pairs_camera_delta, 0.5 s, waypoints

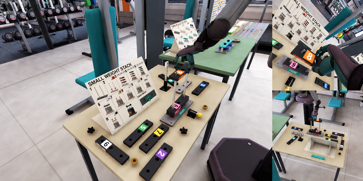R 237 -108 785, 7 78 62, -76 -36 54, 39, tips 16 20 124, 25 74 125, 7 74 125, -10 43 56, -22 42 51. Base. Camera 640, -5 -83 -56

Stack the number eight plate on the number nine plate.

position x=+8 y=+121 z=+81 grip=-15 thumb thumb_x=+4 thumb_y=+42 thumb_z=-17 index index_x=-4 index_y=-22 index_z=-6 middle middle_x=-2 middle_y=-21 middle_z=-8 ring ring_x=+0 ring_y=+0 ring_z=+0 little little_x=+0 little_y=+0 little_z=+0 | base forward=+0 left=+0 turn_left=+0.0
